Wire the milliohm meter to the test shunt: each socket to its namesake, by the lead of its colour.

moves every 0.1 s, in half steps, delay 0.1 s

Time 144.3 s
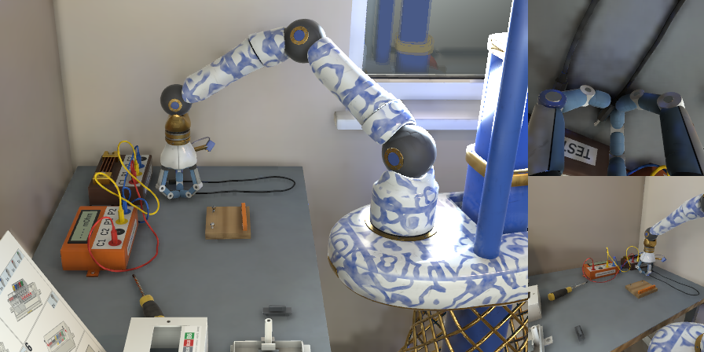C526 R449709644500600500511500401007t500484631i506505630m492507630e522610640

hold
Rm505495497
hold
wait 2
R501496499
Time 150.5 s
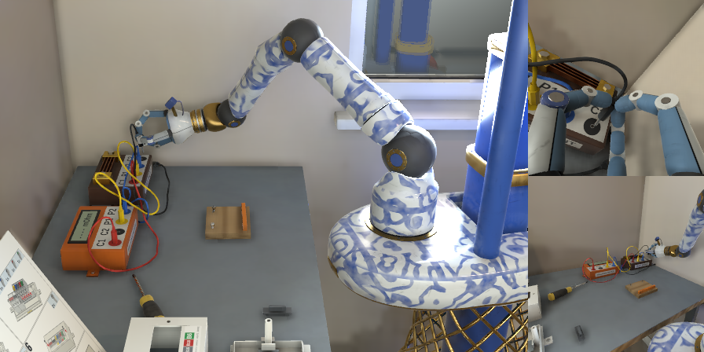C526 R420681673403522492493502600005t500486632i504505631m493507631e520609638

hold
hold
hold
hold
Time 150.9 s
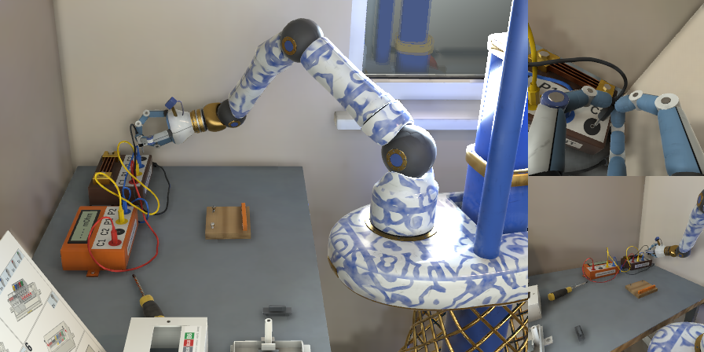C526 R420681673403522492493502600005t500486632i504505631m493507631e520609637

hold
hold
hold
hold
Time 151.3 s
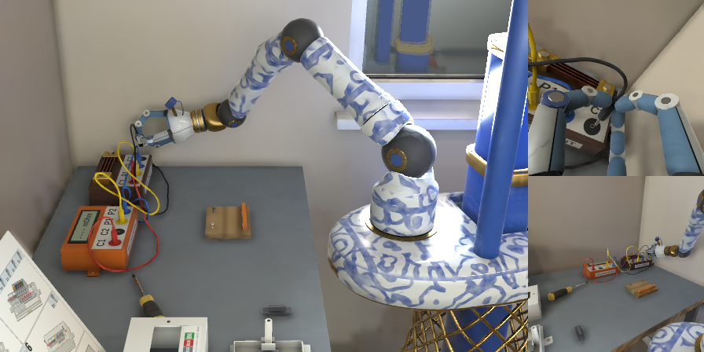C526 R420681673403522492493502600005t500486632i504505631m493507631e520609637

hold
hold
hold
hold
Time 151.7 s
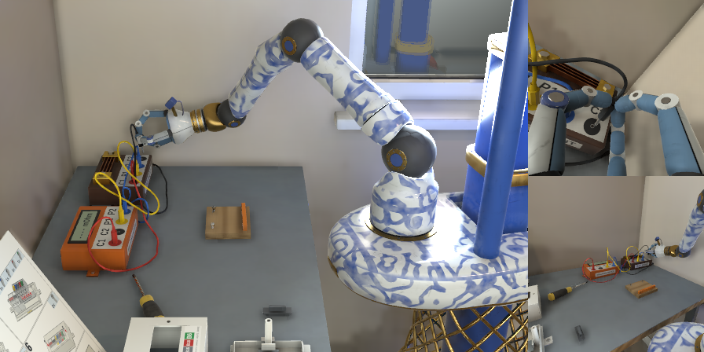C526 R420681673403522492493502600005t500486632i504505631m493507631e520609637

hold
hold
hold
hold
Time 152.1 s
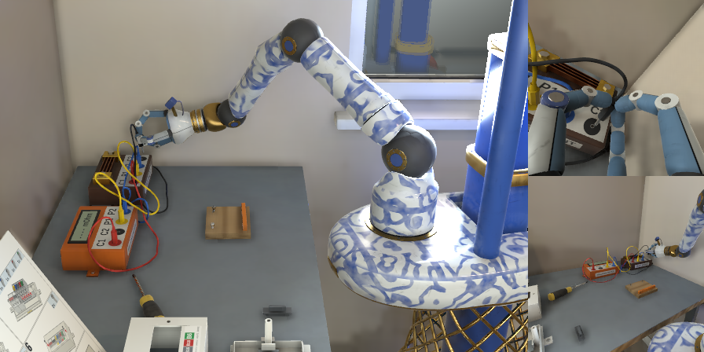C526 R420681673403522492493502600005t500486632i504505631m493507631e520609637

hold
hold
hold
hold
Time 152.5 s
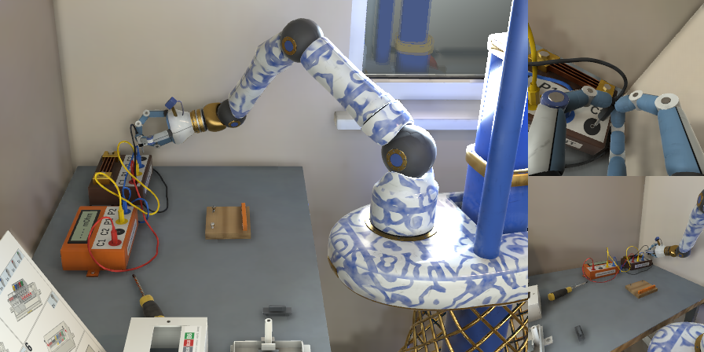C526 R420681673403522492493502600005t500486632i504505631m493507631e520609637

hold
hold
hold
hold
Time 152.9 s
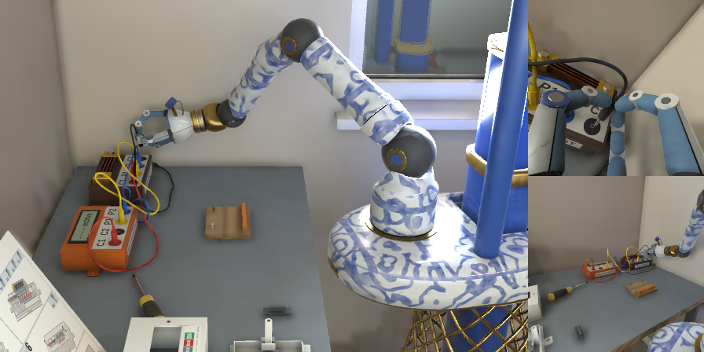C526 R420681673403522492493502600005t500486632i504505631m493507631e520609637

hold
hold
R496510499
R493520499
R492522500
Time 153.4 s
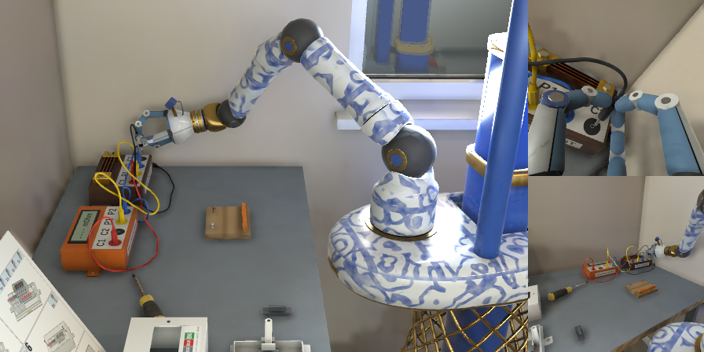C526 R419682673403522492493502600005t500486632i504505631m493507631e520610638

R494516500
R494512500
R496510501
R499508501
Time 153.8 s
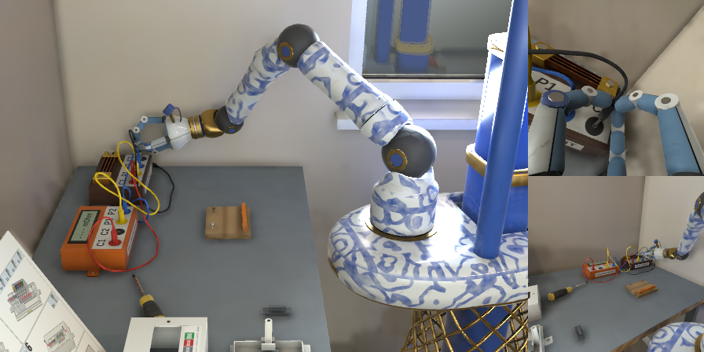C526 R418686673403522492493502600005t500486632i504505631m493507631e518613639

R500508500
hold
hold
R504502499501500490500t500516489i483488483m517487484
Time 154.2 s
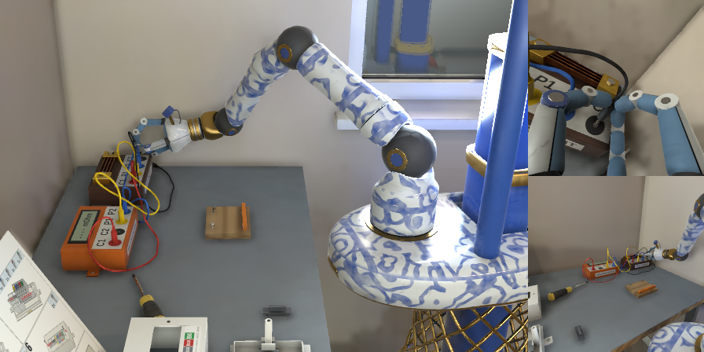C526 R418687673403522492493502600005t500485632i504505631m493507631e518614639

R507500496504500479500t500521484i478485475m522484476
R510502496504500473500t500522483i477484473m523484474
R511504497502500472500
R514506497502500472500t500522483i476484472m523483473
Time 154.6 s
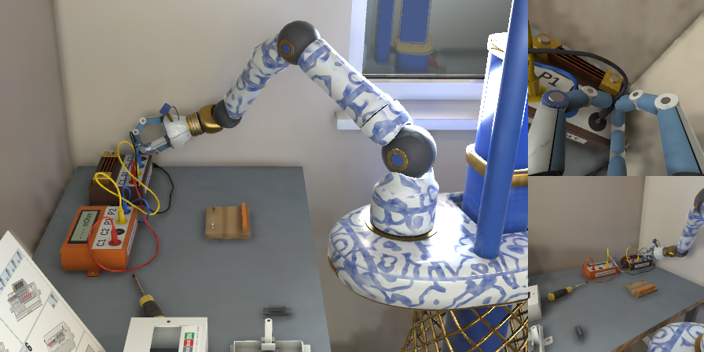C526 R419687672406533493493501600004t500486632i505505632m494507632e519609636

R513508498504500470500m522483472
R507510498504498470500
R503510503504498473500t500523482m523483473
R504520501504500482500i476486472
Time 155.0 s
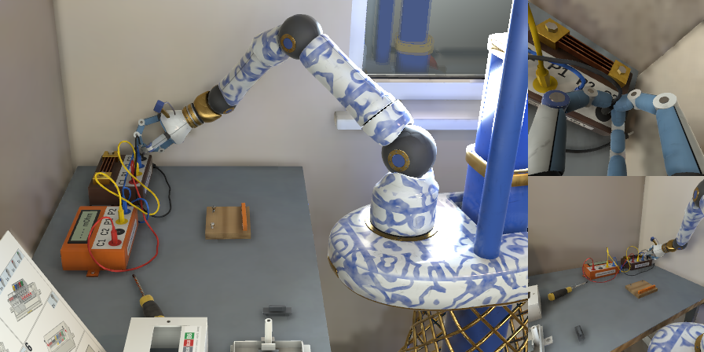C526 R421688672414551493492501600002t500486633i504503631m495507631e519605631

R503528503
R499534501
R496538501500500497500
R499532496
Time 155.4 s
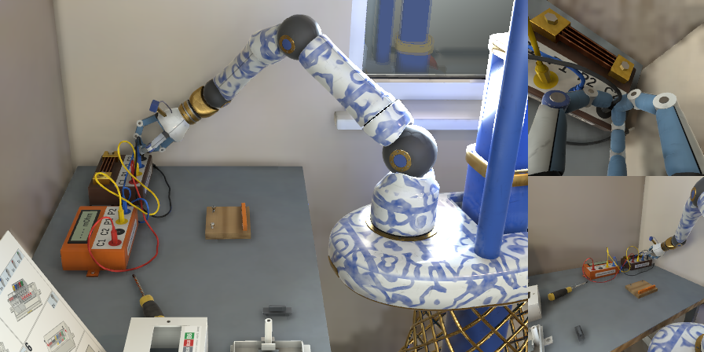C526 R421689672418557494493500600001t500487633i504503631m495507632e518606630

R504532493
R508534497
R511536503
R507538507
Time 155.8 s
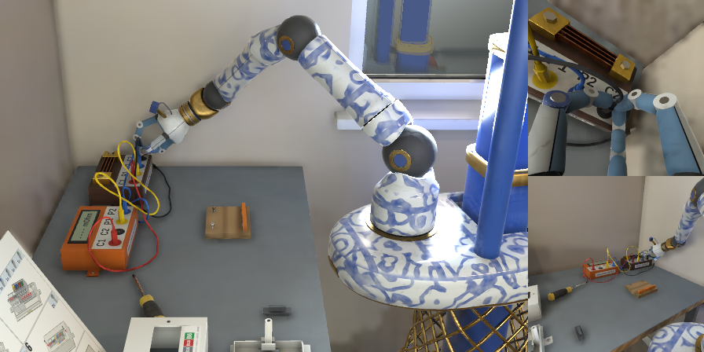C526 R421690672418557493493501600002t500487633i504503632m496507632e518606630

R503538508
R501534504
R503528500
R503520500
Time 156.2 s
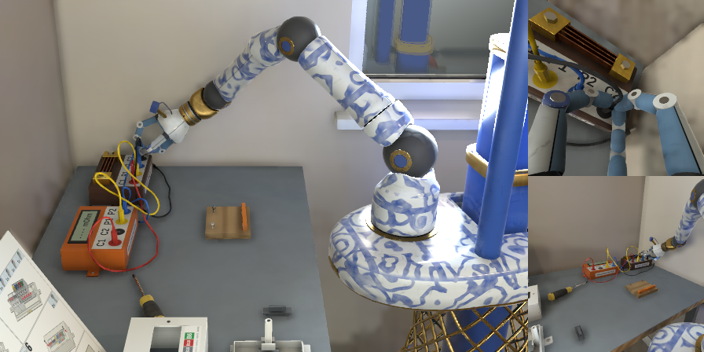C526 R421690672418557493492502600001t500487633i504503631m496507632e518606630

R503512500
hold
hold
R503510500m522484473
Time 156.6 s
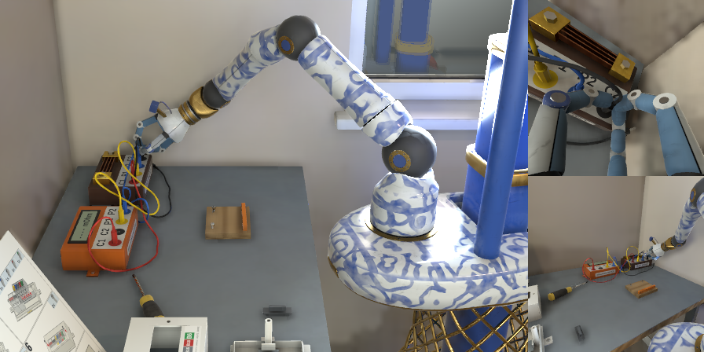C526 R421690672419558493492501600001t500487633i504503632m496507632e518606630

R501508501t500517487i483489481m516487482
R501506501t500505495i498498494m502495494
R501502501t500497499i510505500m491502500
R500500500t500496499i513506501m490503501
R499496501t500496500i514506502
R499496501i507503502m494500502
